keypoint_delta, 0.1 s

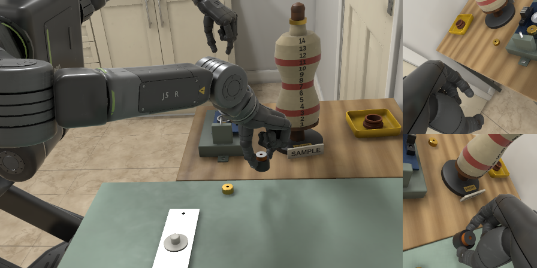R 70 456 717, 0 100 0, 77 1 64, 13, tips 15 27 124, 15 67 125, 6 44 65, -10 40 58, -21 40 53. L 16 379 1168, 0 100 1, -80 -1 60, 17, tips 15 -24 125, 15 -69 125, 6 -43 74, -10 -40 66, -21 -39 60. Base. Camera 518, -5 48 88, 99 10 0

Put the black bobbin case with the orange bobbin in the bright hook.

R485476551510500508489499492t501511497i501491498m500500498r500500500l501500500 L500500500504500498497500503t501500500i500500500m500500500r500500499l500500499 B500500500
